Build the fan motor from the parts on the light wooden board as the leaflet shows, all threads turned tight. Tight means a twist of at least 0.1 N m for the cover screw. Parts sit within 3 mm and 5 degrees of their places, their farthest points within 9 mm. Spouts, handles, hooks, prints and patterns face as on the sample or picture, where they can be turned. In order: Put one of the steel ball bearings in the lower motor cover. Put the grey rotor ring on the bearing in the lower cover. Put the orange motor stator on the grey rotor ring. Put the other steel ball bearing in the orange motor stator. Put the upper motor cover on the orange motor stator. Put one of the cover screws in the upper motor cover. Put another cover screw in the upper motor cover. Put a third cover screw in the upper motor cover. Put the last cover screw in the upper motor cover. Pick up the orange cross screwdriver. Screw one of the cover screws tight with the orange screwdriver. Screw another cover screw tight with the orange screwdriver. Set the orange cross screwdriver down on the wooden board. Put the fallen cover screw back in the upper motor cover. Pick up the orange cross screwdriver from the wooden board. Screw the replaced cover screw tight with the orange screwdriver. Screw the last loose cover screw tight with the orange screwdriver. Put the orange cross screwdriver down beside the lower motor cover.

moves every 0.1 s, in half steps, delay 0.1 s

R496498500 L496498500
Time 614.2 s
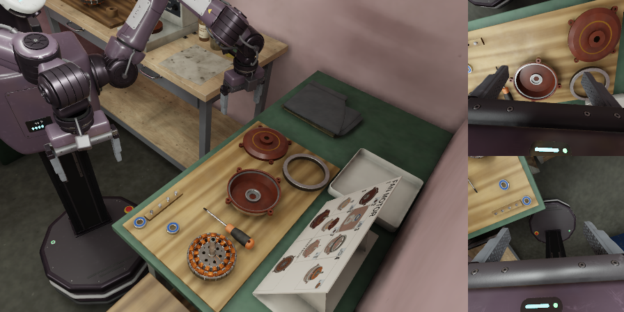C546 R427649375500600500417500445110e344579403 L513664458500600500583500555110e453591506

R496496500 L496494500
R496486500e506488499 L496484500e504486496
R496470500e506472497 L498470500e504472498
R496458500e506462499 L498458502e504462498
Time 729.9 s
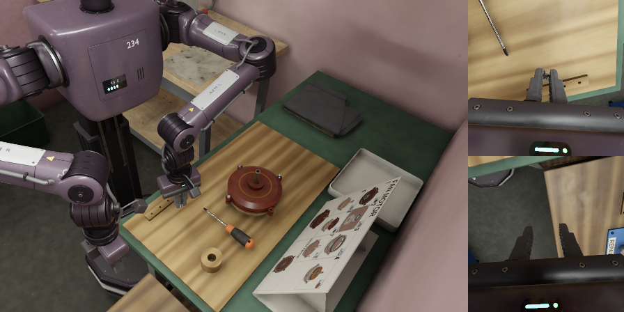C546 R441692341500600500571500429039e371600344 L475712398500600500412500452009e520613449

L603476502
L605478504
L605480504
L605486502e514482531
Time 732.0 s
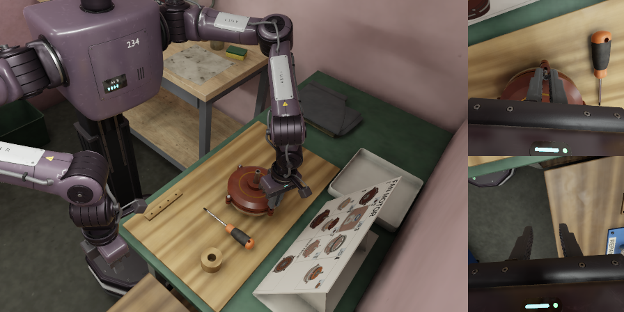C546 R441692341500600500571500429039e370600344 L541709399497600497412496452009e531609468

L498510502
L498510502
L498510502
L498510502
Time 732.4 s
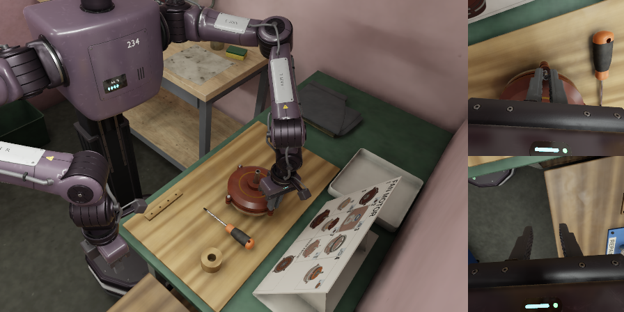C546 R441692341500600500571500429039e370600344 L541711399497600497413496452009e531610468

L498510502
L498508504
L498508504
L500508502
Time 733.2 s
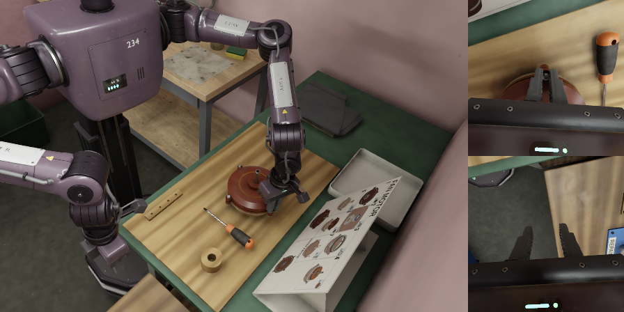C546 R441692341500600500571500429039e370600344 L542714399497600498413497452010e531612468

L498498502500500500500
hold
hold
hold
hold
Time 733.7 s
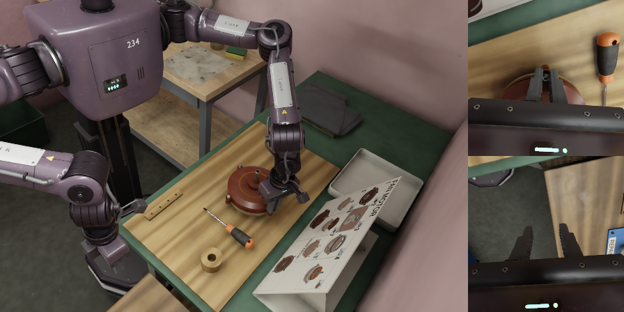C546 R441692341500600500571500429039e370600344 L541714399498600497412497452009e531612467

hold
L498498502498500500514
hold
hold
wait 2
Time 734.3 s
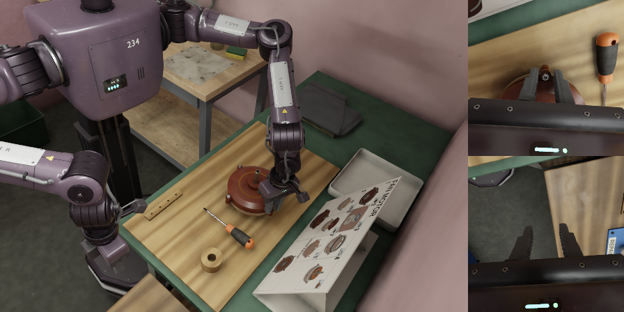C546 R441692341500600500571500429039e370600344 L541714399498600497412496452023e531612468

hold
R516502514500510500500 L498482504500498500527
R533506526500522500500 L503464508500494500500
R555510540500534500500 L519460526500476500500
R572514552500544500500 L536466546502456502500
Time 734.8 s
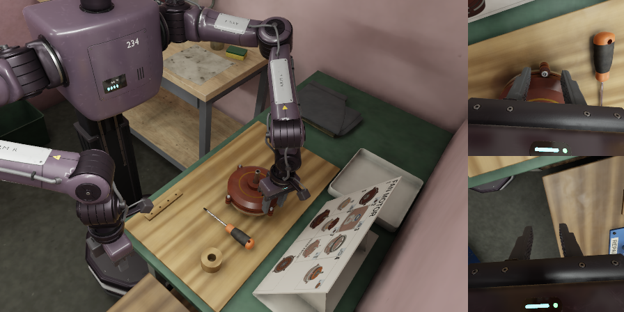C546 R445693344500600500562500421039e378600343 L542709400498600497415496448050e532609471

R583516559498550500500 L545474557502446502500
R586516561498552500500e597508507 L547480559502442500500
R584516561500552500500e600514515 L545482561502440500500
R581516559500552498500e597508523 L545480559502438500500
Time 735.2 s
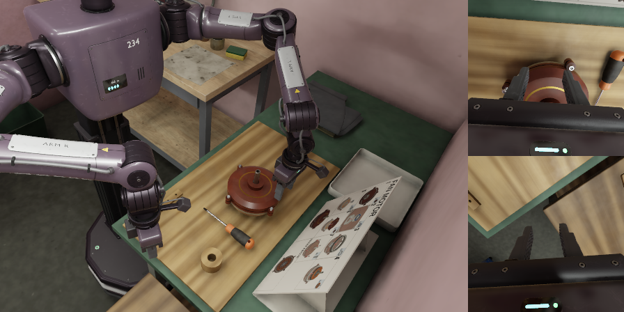C546 R462697355499600500533500406039e394602343 L551705410498600497439497421050e534609480

R581518559500554498500e596502531 L545480559502438500500
R583516557500554498500 L543480559502440500500
R583516557500552500500 L543480559500440500500
R581518557500552500500e588530548 L545480559502440500500e499484530
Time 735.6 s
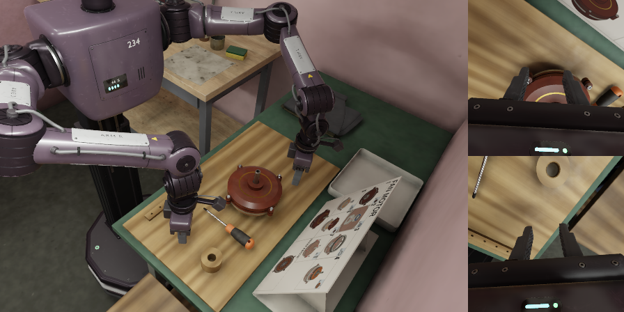C546 R483701370499600500487500401039e420606352 L562700425500600498488498401050e536609494

R581516557500554498500e585514559 L545480559502440502500e498482520
R579516555500552498500e578516561 L543478555502440502500
R568514548500544498500e567524561 L541480558502440500500
R557512542500538498500 L541480556502444500500e498494516
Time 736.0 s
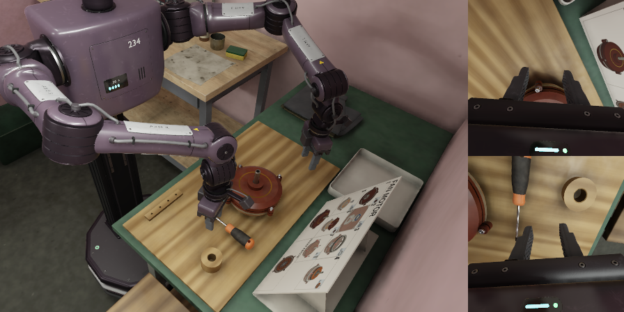C546 R502705383499600500450500413039e437610365 L573696438499600499534499406050e535607501

R540506530500528498500 L536482548502450500500e498490504
R524504519500518500500 L529484539502458500500e500494498
R511502509500510500500 L519488528502470500500
L512492519502480500500
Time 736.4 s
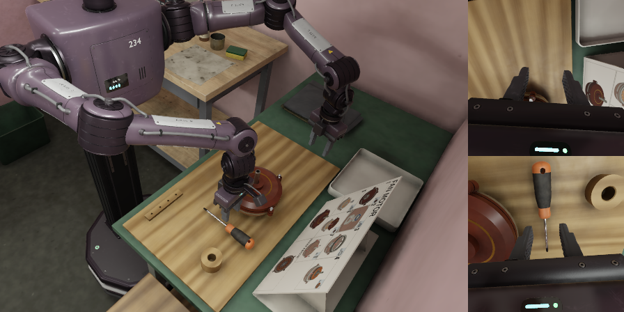C546 R510707389499600500434499425039e443613372 L581693448500600499565500424050e535605504

R496498498500500498500 L503496512502490500500
hold
L496498500500500498500
hold
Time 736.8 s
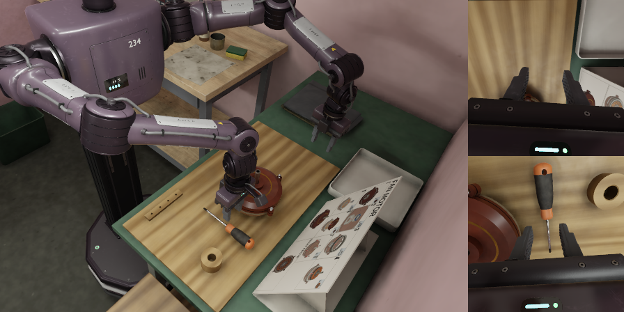C546 R511707388500600500434500425039e442613372 L583692450500600500571500429050e535605505

hold
hold
hold
L494496499
R494498499 L492496499
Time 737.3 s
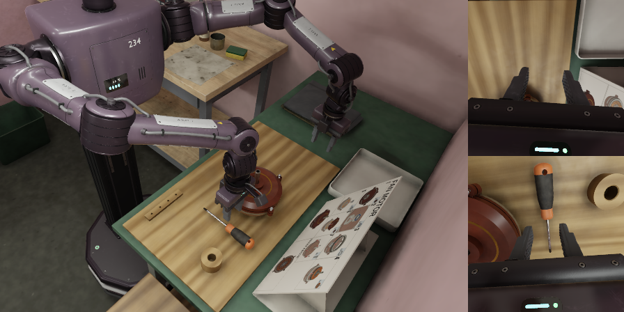C546 R511707389500600500434500425039e442613372 L583692450500600500571500429050e535605505

hold
hold
hold
R496520500
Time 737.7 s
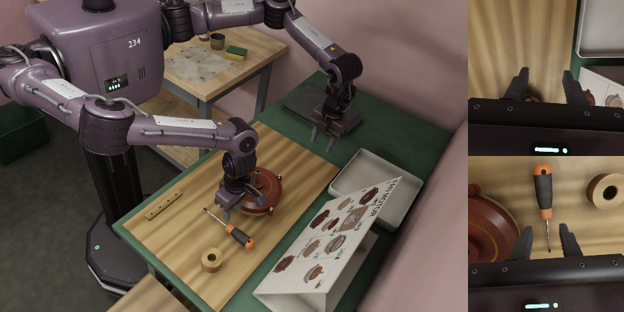C546 R510707388500600500434500425039e442613372 L582692450500600500570500429050e535605505

R496542498
R494560499500498500500
R494570499
R496564500
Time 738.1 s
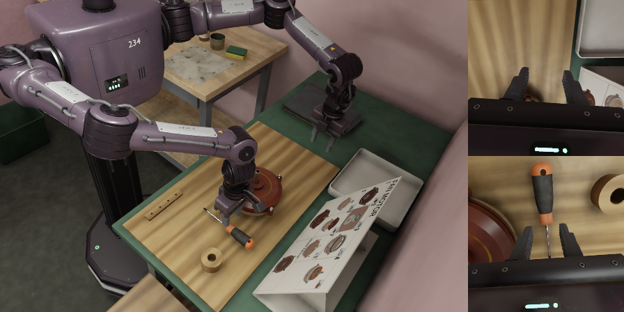C546 R510718388500600500435500424039e443621374 L582692450500600500570500429050e535605505

R496548500
R496534500
R496524500
R496512500
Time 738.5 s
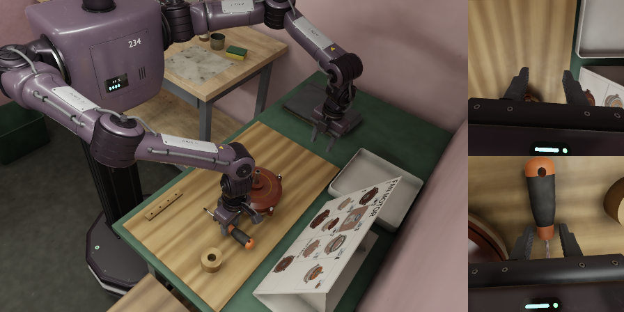C546 R510728388500600500435499424039e444626375 L582692450500600500570500429050e535605505

hold
hold
hold
R496496500500500500461
hold
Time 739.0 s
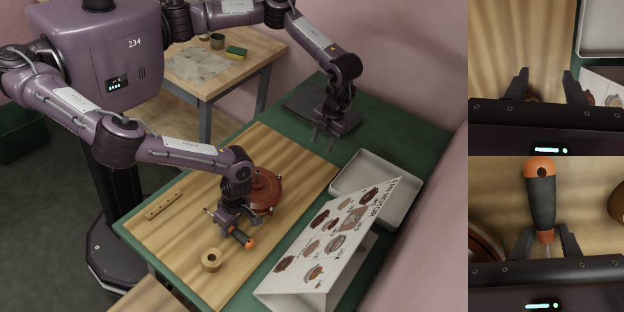C546 R510729388500600500435499424039e444627376 L582692450500600500570500429050e535605505

hold
hold
hold
hold
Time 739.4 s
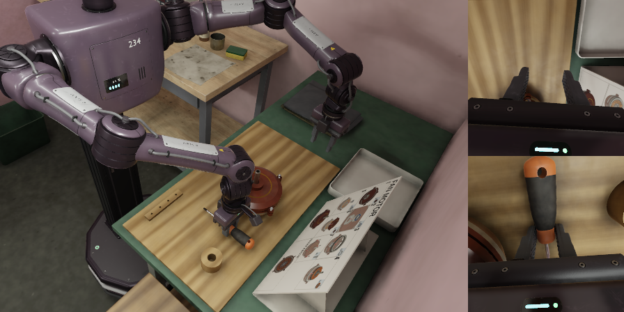C546 R510729388500600500435499424026e444627376 L582692450500600500570500429050e535605505

hold
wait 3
R496484500 L496498500500500500505
R496466500
R494444501502496496500e490462481
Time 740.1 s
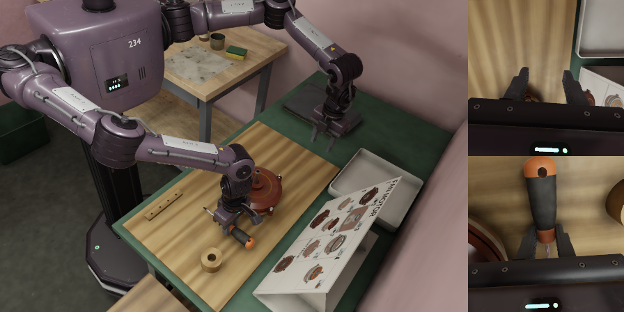C546 R510727388500600500435499424026e444626376 L582692450500600500570500429050e535605505

R488434501501488492500e482450468 L494496499
R480444500500476486500e467460456 L479492490496500502500e501500492
R474462501500464482500e456472447 L460488483493500507500
R470472501501460478500e445478446 L436484473489500511500
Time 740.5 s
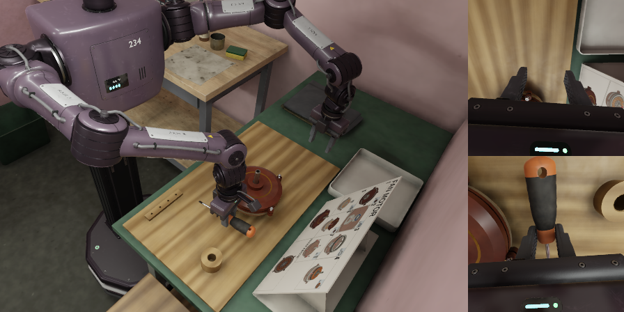C546 R507714388510600501449506414026e436615364 L578691448497600497570500429055e535605506

R470476505501458476500e444478450 L419480463485500514500e496490517
R471478507501458476500 L409480458484500516500
R472476505501458478500 L404476455484500518500
R470478505501458478500 L402480457484500518500
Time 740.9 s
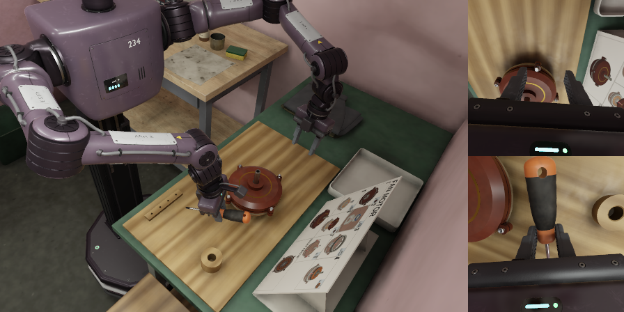C546 R501709389526596508481513403026e422611353 L560687439486598486570500429055e533604512

R472476505501460476500 L404478455482500518500
R470476505501460476500e438488471 L404476455482500518500
R470476505501458478500 L404474455482500518500
R470476505501458478500 L404476455482500520500
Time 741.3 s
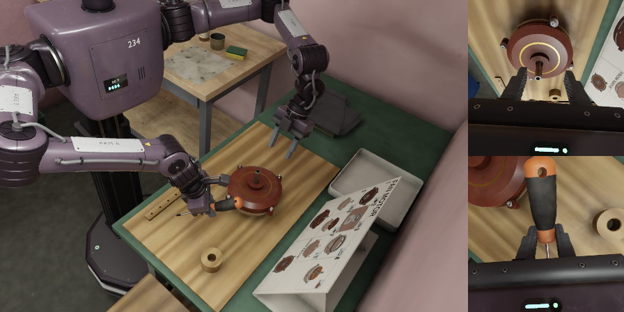C546 R496705390538591517511514402026e411609347 L542683429475593475571500429055e533606516

R469478508501458476500 L404478457482500518500
R469478508501458476500 L404476455482500518500
R469476508501460478500 L406474455482500518500
R470478505500464480500e453494491 L408474456484500518500
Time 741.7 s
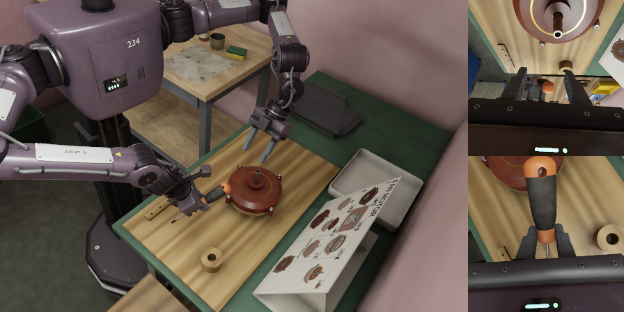C546 R489699392546582534547509412026e394608342 L518677418461583461571500429055e532610519

R474480505500466480500e463494496 L409476458484500518500
R478484505500472484500e471496497 L419478463484500516500e504506496
R480486504501478488500 L434482469487500512500
R484488504501482490500 L453486477491500509500
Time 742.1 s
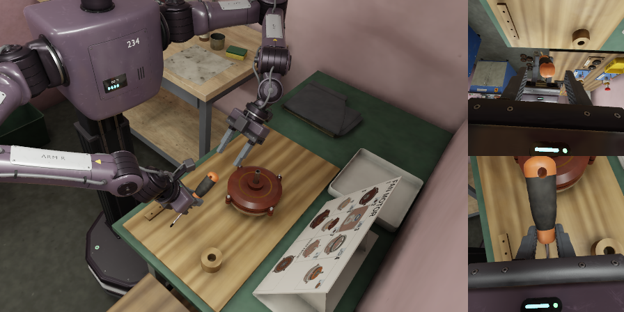C546 R484696393548576544566502425026e387607342 L501672409452574452571500429055e533612519

R488492503501488492500 L466492486493500507500
L483494494
R498498502500498500500
hold
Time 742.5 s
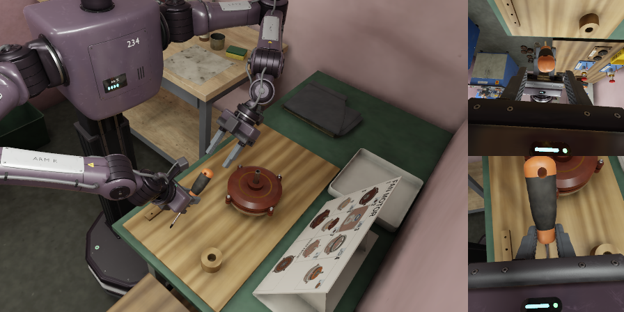C546 R483695393548574547570500429026e385607341 L497671407450571450571500429055e533613518

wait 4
L498500502
hold
hold
hold
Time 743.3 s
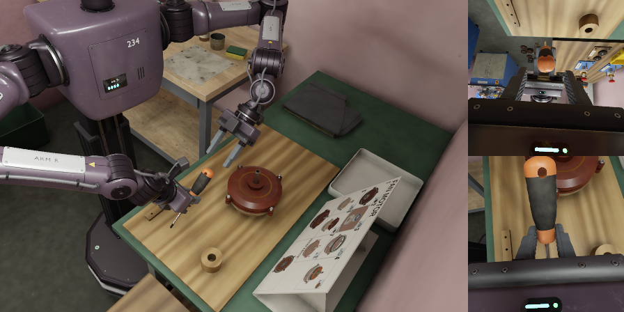C546 R483695393547574547571500429026e385607341 L497671407450571450571500429055e533613518

L487514489
L475530479
L467542472
L462548466
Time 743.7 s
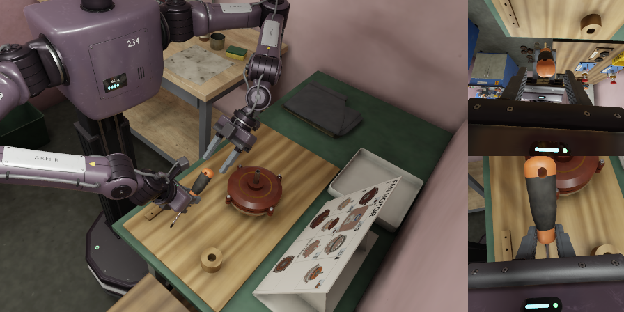C546 R483695393547574547571500429026e385607341 L494676404450571450571500429055e534614515

L464544468
L469536473e507508455
L476526483
L485518490
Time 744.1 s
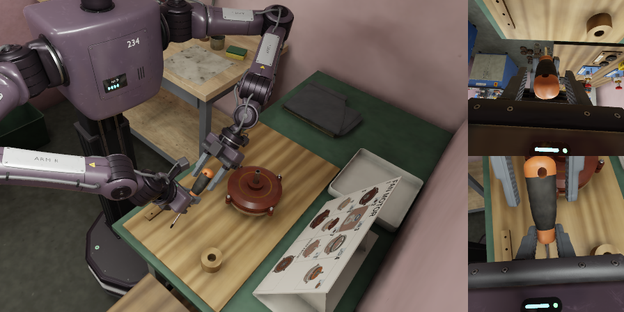C546 R483695393547574547571500429026e385607341 L486686397450571450571500429055e536617504

L491508495
hold
hold
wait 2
L498500502500500500460
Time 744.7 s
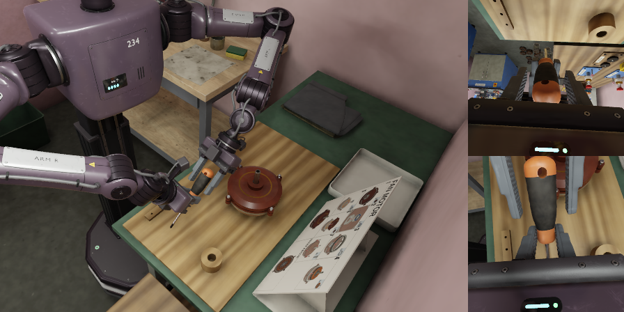C546 R483695393547574547571500429026e385607341 L485687396450571450571500429055e536618502

L498500502500500500460
L498498502500500500460
hold
L498498500500500500460
L498500500500500500490
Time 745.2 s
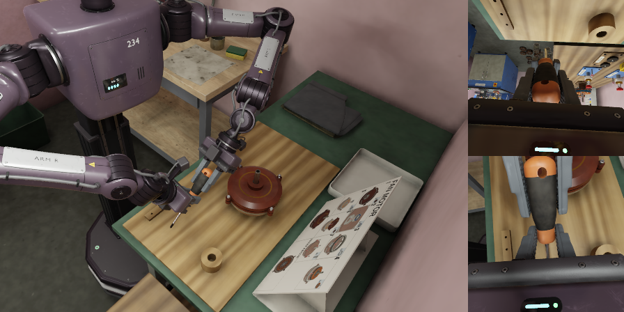C546 R483695393547574547571500429026e385607341 L485687396450571450571500429033e536618502

L498500502500500500490
L498500502500500500490
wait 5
R498498500500500500526
hold
hold
hold
hold
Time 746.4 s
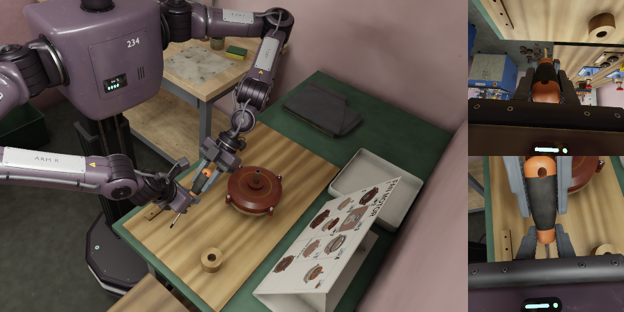C546 R483695393547574547571500429030e385607341 L486687396450571450571500429033e536618502

hold
L498496500
hold
hold
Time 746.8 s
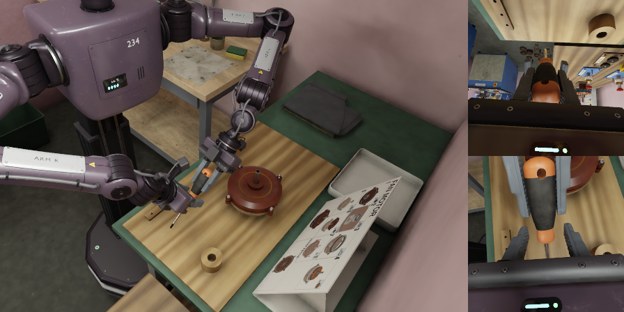C546 R483695393547574547571500429052e385607341 L485687396450571450571500429033e536618502

hold
hold
hold
R498500504
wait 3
R489482491
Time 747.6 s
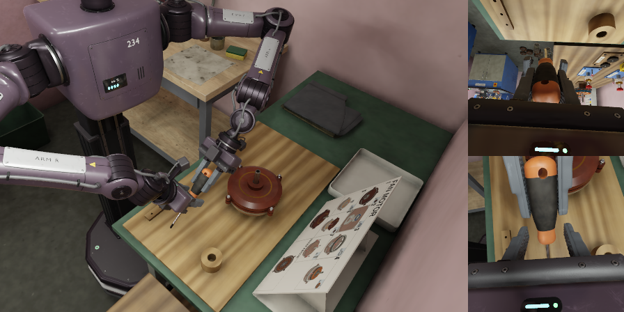C546 R483695394547574547571500429052e385607341 L485687396450571450571500429033e536618502

R478466480
R469454473
R465448472 L498496502500498500500
R471456475 L507490505508486499500
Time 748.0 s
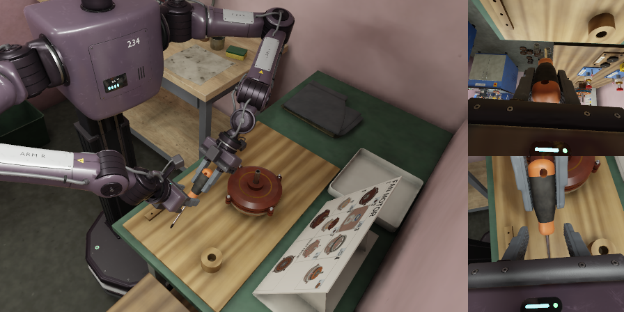C546 R478687389547574547570500429052e375604342 L486687396450571450571500429033e536618503

R482470482 L519482508520472498500
R491484491 L532472514532452496500
L541464521542436495500
L545456525548428494500e497448458
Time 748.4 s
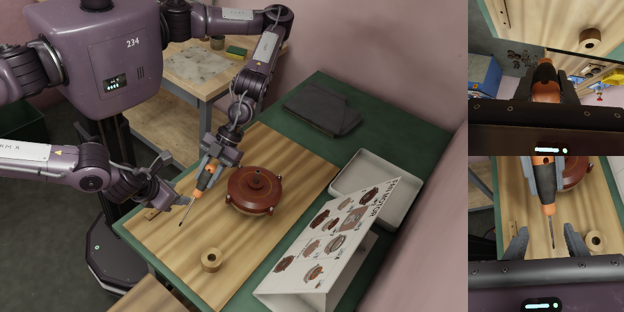C546 R475682385547574547571500429052e370603343 L491683398465581452588510453033e536613502

Re506494501 L547452527552422494500e497436440
L546452529552422494500e488430429
L542452529550426494500e475412426
L535458528544434495500e464402434
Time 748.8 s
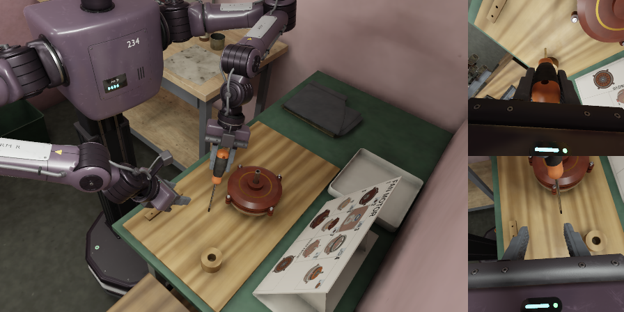C546 R475682385547574547571500429052e371602343 L501673404491596474598513514033e533597489

L529464525538446494500e460410446
L522472520528460495500e463434460
L516480514518472498500e471456473
L507490509508486499500e484478486
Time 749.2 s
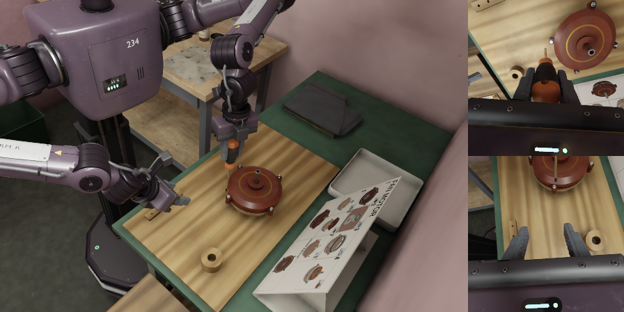C546 R474682385547574547571500429052e371602343 L507666408500600498586501551033e526581480

hold
hold
hold
hold
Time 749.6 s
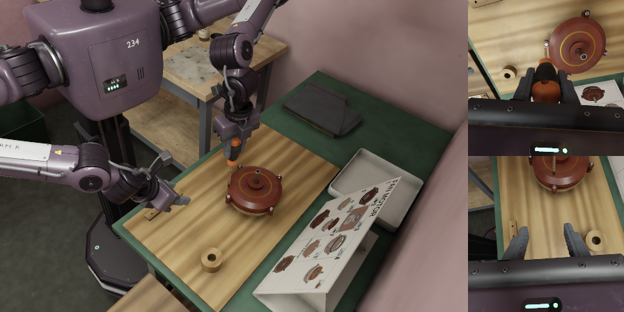C546 R475682385547574547571500429052e371602343 L508665409500600500584500554033e525580480

hold
L500518504
L502552504
L502566504
L500552502
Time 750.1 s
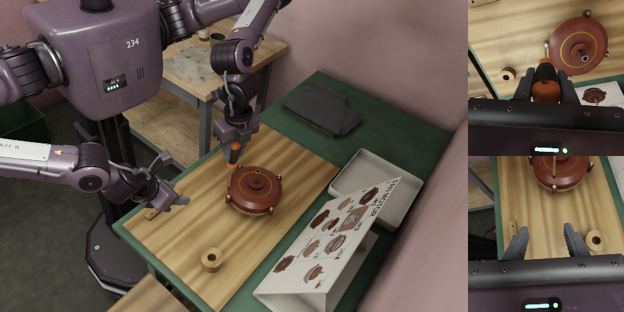C546 R474682385547574547571500429052e371602343 L508671409500600500584500554033e526583479

L498530500500500500500
L498516502
L496512502500520500500
L500510502500558502500
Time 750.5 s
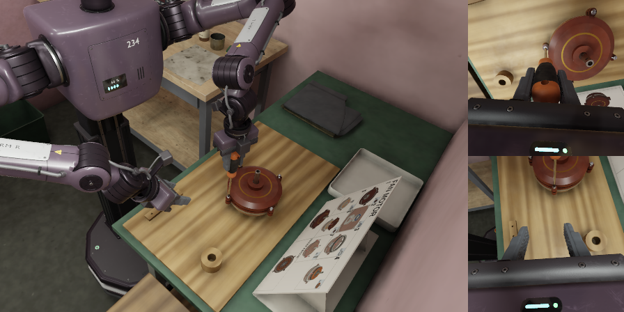C546 R474682385547574547571500429052e371602343 L508678409501600500585499552033e527586477

L500508502500584502500
L498506502500592502500
L496506502500594500500
L496506502500592500500
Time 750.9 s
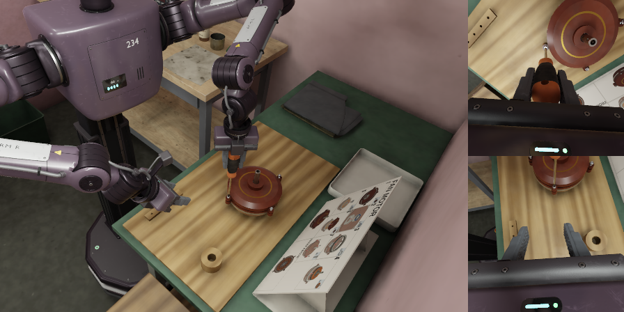C546 R475682385547574547571500429052e371602343 L508678408500600500600500493033e526584476

L496506502500592500500
L498506504500592500500
L501506506498592502500
L503506506498594502500
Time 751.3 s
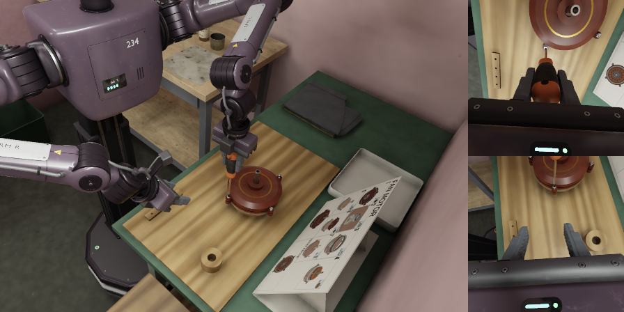C546 R474682385547574547571500429052e371602343 L508678408500600500572500430033e525582477

L498506502500594500500
L496506502500592498500
L496506502500592498500
L500506504498592500500
